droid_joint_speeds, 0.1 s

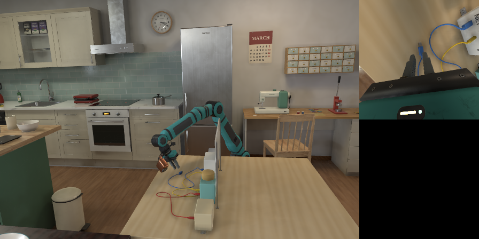R joints 22 30 78 12 97 -23, 803 -253 54, -32 34 -88, 6 94 34, 19. Base. Camera 2348 538 776, -88 -43 -22, -43 90 -4

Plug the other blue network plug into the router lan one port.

[-0.02, -0.07, 0.26, 0.05, -0.19, 0.06, 0.83, 0.000, 0.000, 0.00]
